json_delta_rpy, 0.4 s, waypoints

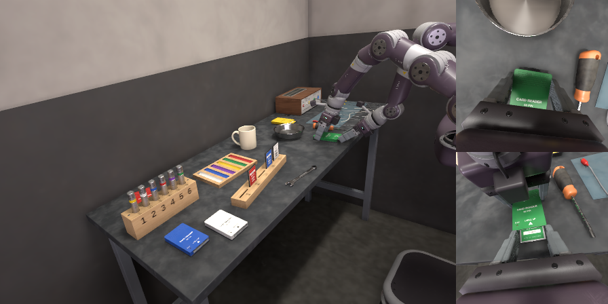R 485 -2 21, 79 8 -61, 9 -100 -2, 55. L 590 12 19, 36 2 -93, 8 -100 0, 71. Base. Camera 28 1155 531, 66 -62 -41, -72 -68 -12

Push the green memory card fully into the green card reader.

{"right": {"position": {"x": -3.0, "y": -0.2, "z": -0.8}, "rotation": {"roll": 0.0, "pitch": 0.0, "yaw": 0.1}, "grip": 0.72}, "left": {"position": {"x": -1.9, "y": 0.8, "z": -6.1}, "rotation": {"roll": 0.1, "pitch": 0.5, "yaw": 0.0}, "grip": 0.65}, "base": {"forward": 0.0, "left": -0.2, "turn_left": 0.0}}
